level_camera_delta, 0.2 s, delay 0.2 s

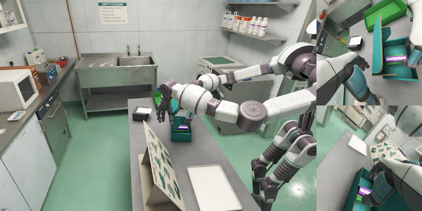R 221 725 1073, -22 97 -6, -23 -11 -97, 64, tips 21 16 154, 30 100 155, 6 100 155. L 59 671 970, 12 93 -35, 44 -37 -82, 109, tips 21 7 153, 30 -122 154, 6 -123 154. Base. Camera 843, 0 50 87, 100 -1 0

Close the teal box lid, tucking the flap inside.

R552512496479551500489t500503500i500497500m500497500 L474503599482489504497t500499500i500501500m500502500 B500500500
